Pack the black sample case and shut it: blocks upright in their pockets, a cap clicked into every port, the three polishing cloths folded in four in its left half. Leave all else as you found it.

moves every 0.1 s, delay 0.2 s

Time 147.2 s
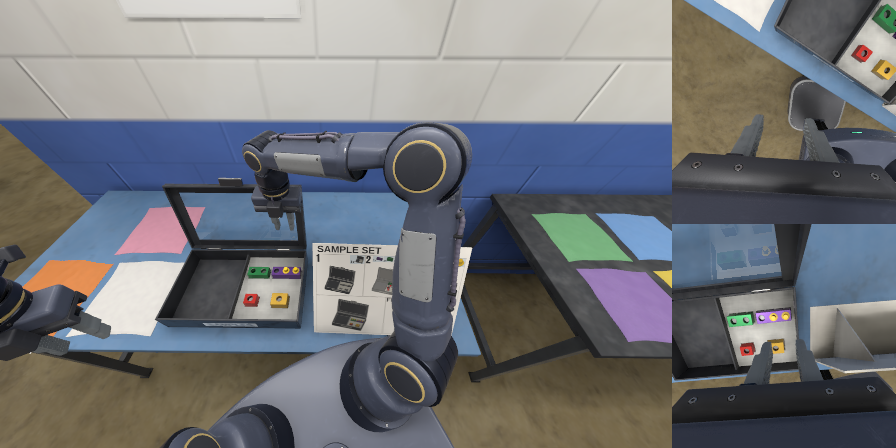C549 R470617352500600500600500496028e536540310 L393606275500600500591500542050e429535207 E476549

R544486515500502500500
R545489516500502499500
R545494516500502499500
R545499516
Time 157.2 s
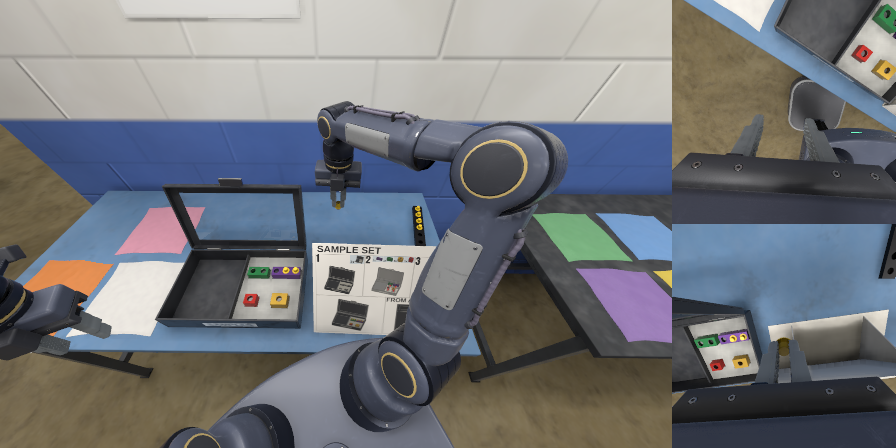C549 R498609362500600500600500491012e548538305 L393606275500600500591500542050e429535207 E476549

R455509485
R455512486500498500500
R454513486
R454513486500498501500
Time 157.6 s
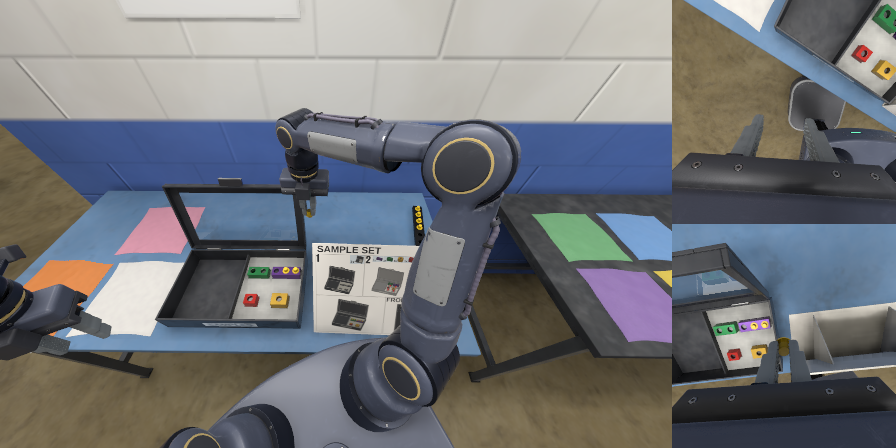C549 R478613356500600500600500494012e538540310 L393606275500600500591500542050e429535207 E476549

R456514486
R462517488501498501500
R468521489
R478526492500499500500
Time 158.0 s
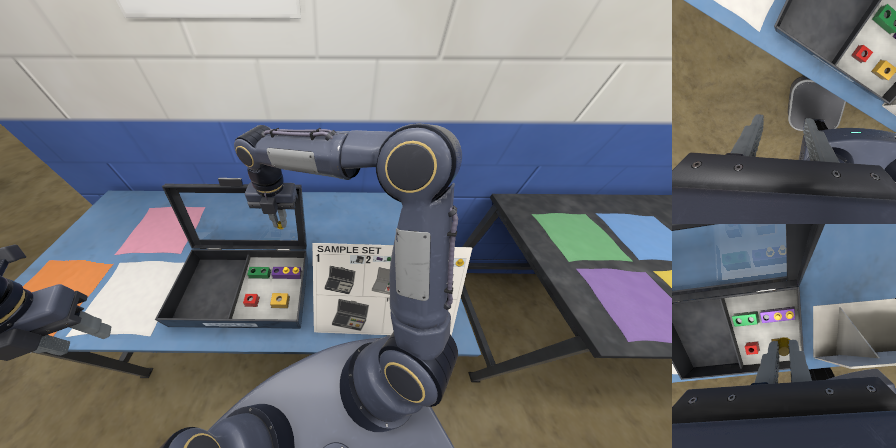C549 R458619350500600500600500496012e524543314 L393606275500600500591500542050e429535207 E476549

R486531495
R494535497
R499538498
R501538499
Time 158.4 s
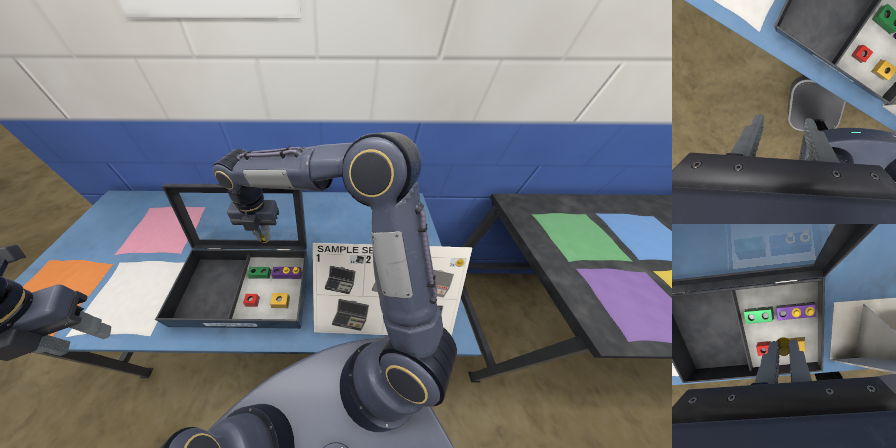C549 R449631347500600500600500498012e516548317 L393606275500600500591500542050e429535207 E476549

R501537499
R502534499
R502527499
R501518499
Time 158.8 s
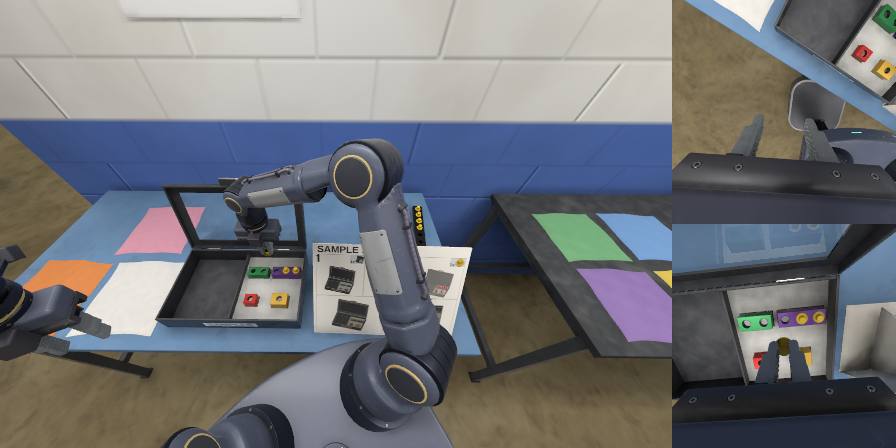C549 R449648347501600500600500498012e511552321 L393606275500600500591500542050e429535207 E476549

R501511499
R501505500
hold
hold
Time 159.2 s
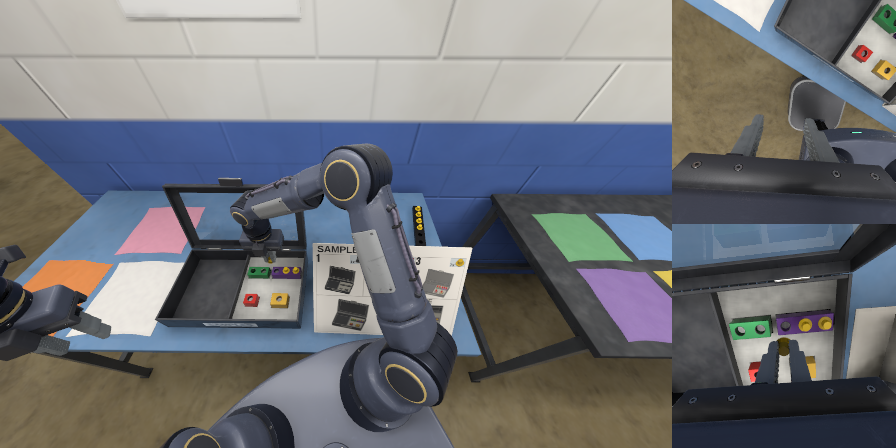C549 R449656347500600500600500498012e510554322 L393606275500600500591500542050e429535207 E476549

hold
hold
R502500499
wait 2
R502499500
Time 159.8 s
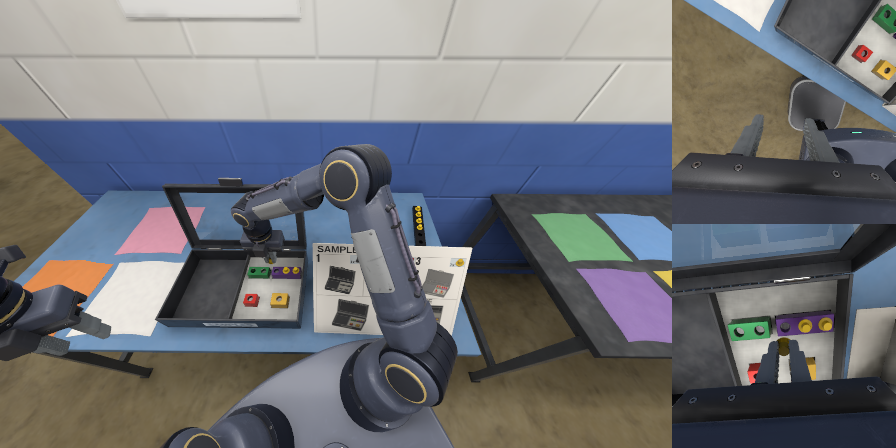C549 R449656347500600500600500498012e510554322 L393606275500600500591500542050e429535207 E476549

hold
hold
R501502499
R501504499
R501508500e499505505
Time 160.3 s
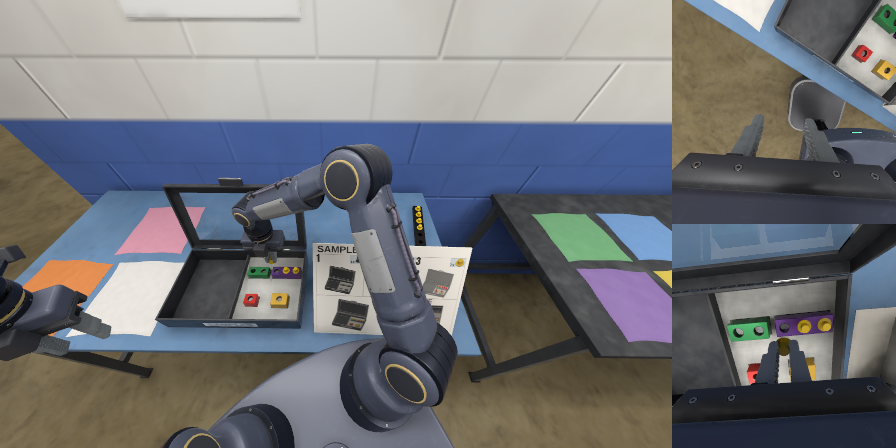C549 R449656347500600500600500498012e510554322 L393606275500600500591500542050e429535207 E476549

R502512500e498506507
R502515500
R501515500
R501515500
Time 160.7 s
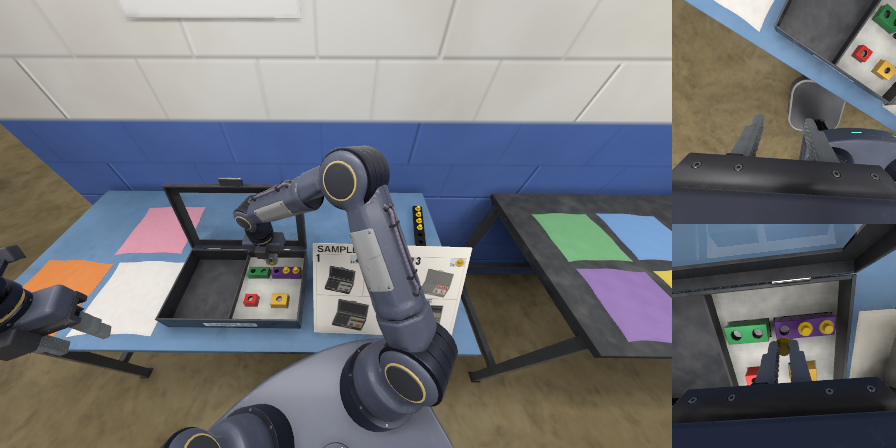C549 R450661347500600500600500498012e508556324 L393607275500600500591500542050e429535207 E476549

R502513500
R502509500
R501506500
hold
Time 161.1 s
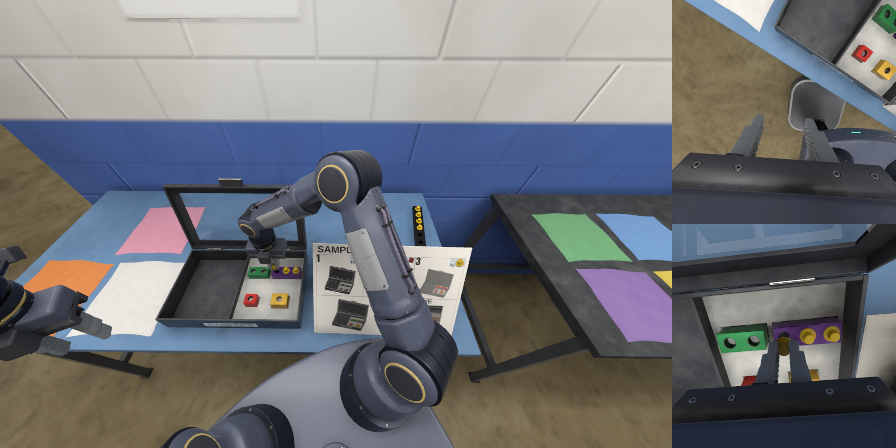C549 R450667347500600500600500498012e507559326 L393607275500600500591500542050e429535207 E476549

hold
hold
hold
R501500499
R501501499
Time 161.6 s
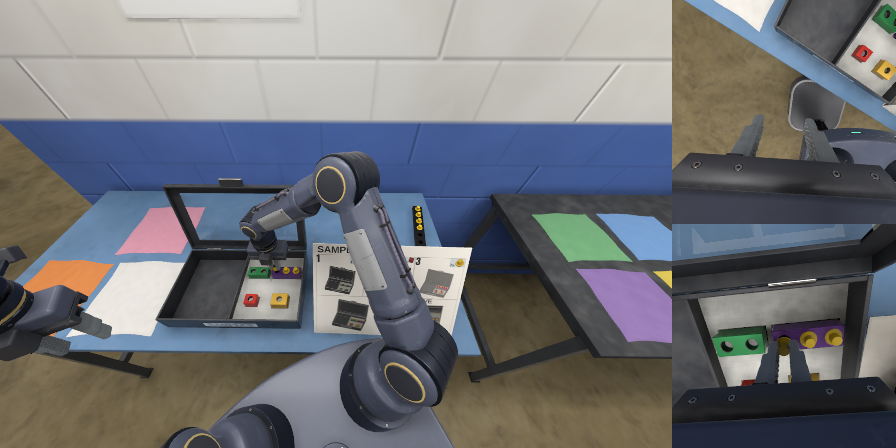C549 R450668347500600500600500498012e506559326 L393607275500600500591500542050e429535207 E476549

R502503500
R502503500
R501503499
R501502499
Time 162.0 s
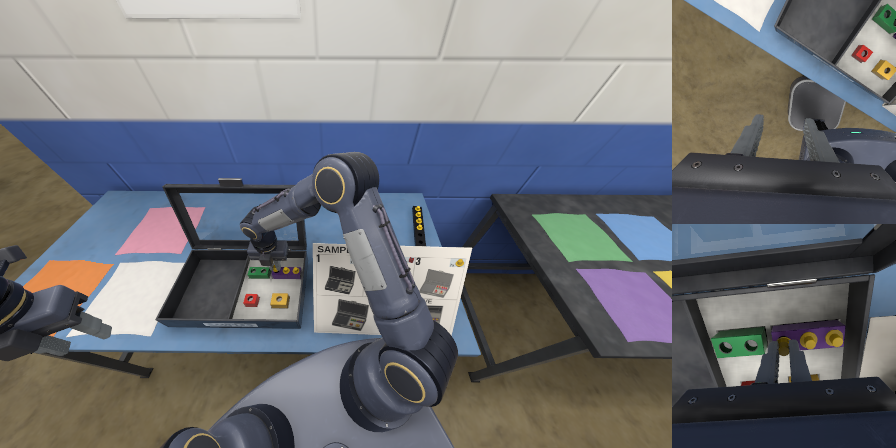C549 R450669347500600500600500498012e506560326 L393607275500600500591500542050e429535207 E476549

R501502499
R501503500
R501503500
R501503500
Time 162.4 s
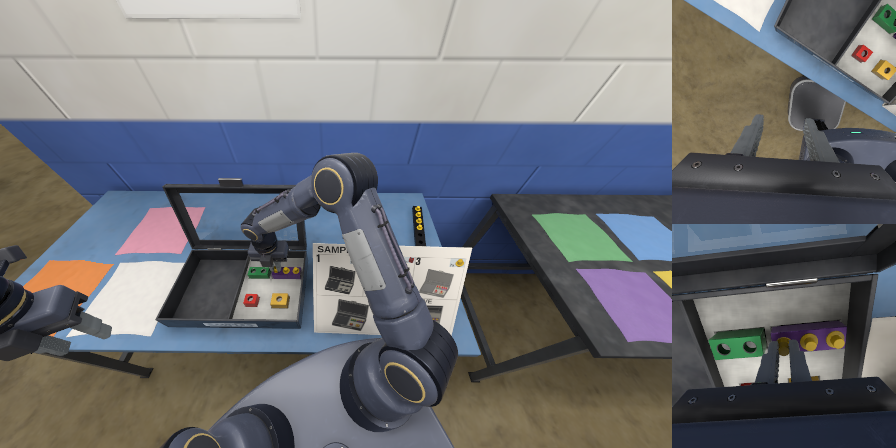C549 R450671347500600500600500498012e505561327 L393607275500600500591500542050e429535207 E476549

R501502500
R501502500
R501503500
R501504500
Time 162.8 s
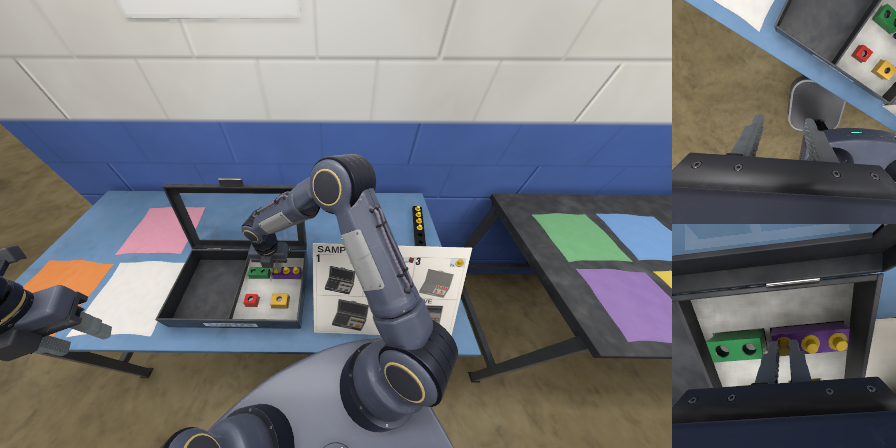C549 R450672347500600500600500498012e505561327 L393607275500600500591500542050e429535207 E476549

R501505500
R501507500
R501507500
R502509500
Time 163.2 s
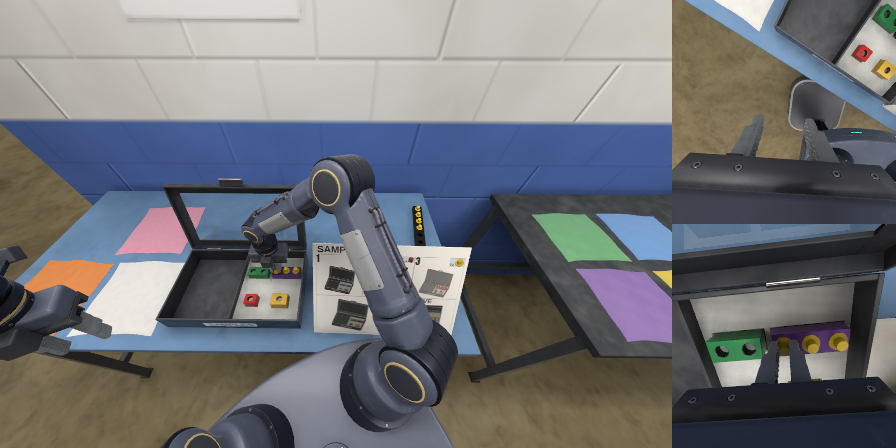C549 R449672348500600500600500498012e504562328 L393607276500600500591500542050e429535208 E476549

R502510500
R502511501
R501500500
hold
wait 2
